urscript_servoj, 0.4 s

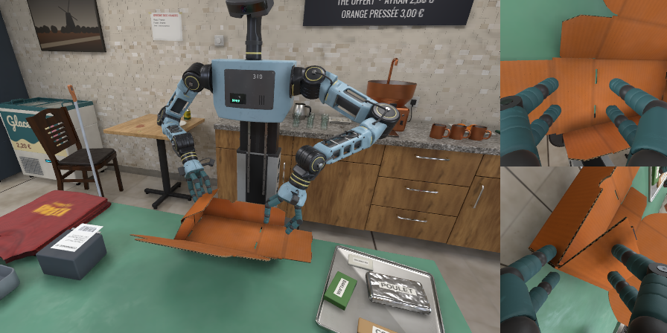R joints -21 44 -24 132 32 -47 -4, 357 -105 882, 46 52 -72, 51 50 70, 61, tips 18 -38 131, 19 39 131, -19 38 131, -19 -38 131. L joints 44 63 -70 113 66 -54 142, 439 188 880, 22 -34 -92, 2 -94 35, 56, tips 18 36 131, 19 -36 131, -19 -36 131, -19 36 131. Torso joints 772. Base. Camera 1094 264 1364, -88 -23 -41, -26 97 2
servoj([-0.3599, 0.7745, -0.4180, 2.3087, 0.5551, -0.8177, -0.0701]) # right
rq_move(116) # right
set_thumb([0.018, -0.038, 0.131]) # right
set_index([0.019, 0.039, 0.131]) # right
set_middle([-0.019, 0.038, 0.131]) # right
set_ring([-0.019, -0.038, 0.131]) # right
servoj([0.7606, 1.1037, -1.2233, 1.9772, 1.1591, -0.9463, 2.4700]) # left
rq_move(127) # left
set_thumb([0.018, 0.036, 0.131]) # left
set_index([0.019, -0.036, 0.131]) # left
set_middle([-0.019, -0.036, 0.131]) # left
set_ring([-0.019, 0.036, 0.131]) # left
set_torso([0.772])
set_base([0.000, 0.000, 0.0000])

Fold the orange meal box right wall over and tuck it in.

servoj([-0.3532, 0.7705, -0.4216, 2.3048, 0.5527, -0.8244, -0.0702]) # right
rq_move(123) # right
set_index([0.019, 0.036, 0.131]) # right
set_ring([-0.019, -0.037, 0.131]) # right
servoj([0.5784, 1.1169, -1.0337, 1.6310, 1.9483, -0.5354, 1.6373]) # left
set_ring([-0.019, 0.037, 0.131]) # left
